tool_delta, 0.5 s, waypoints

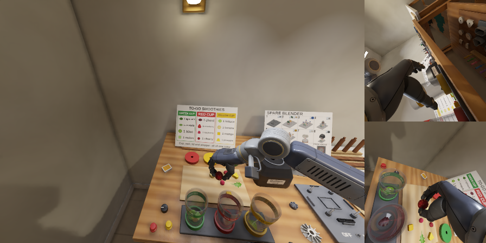R 145 419 308, 0 100 0, -81 0 58, 24, tips 15 27 124, 23 65 126, 6 67 125, -10 41 62, -22 40 56. L 277 546 132, 8 18 98, -100 0 8, 96, tips 15 12 123, 21 -106 124, 4 -106 125, -13 -107 122, -27 -102 104. Base. Camera 611, 0 50 87, 100 0 0

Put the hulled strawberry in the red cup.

R555431507501501484485t500504500i500498500m500499500r500500500l501500500 L500500500t500500500i500500500m500500500r500500500l499498499 B500500500
